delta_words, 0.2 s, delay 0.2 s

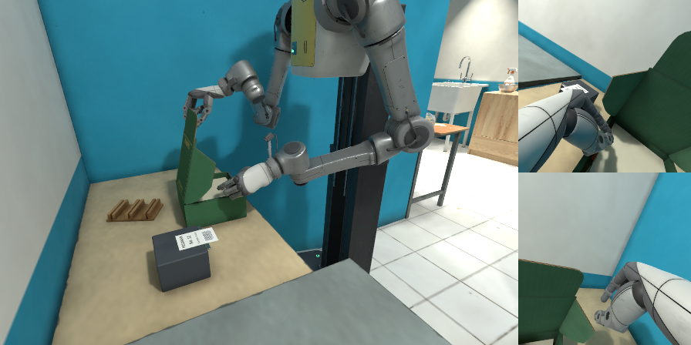R -231 192 931, -37 90 -21, -93 -34 17, 7, tips 16 34 134, 17 68 135, 7 47 80, -11 43 71. L -117 352 740, -81 47 36, 40 0 91, 0, tips 17 -41 134, 19 -55 135, 7 -47 73, -11 -45 65. Base. Camera 467, -1 38 92, 100 2 0

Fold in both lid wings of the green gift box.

R right 23 up 33 near 71 tipaway 9 ccw 15 tipright 1 close 1t500500500i500500500m500500500r500500500 L right 0 tipaway 0t500498499i501503499m500500500r500500499 B500500500
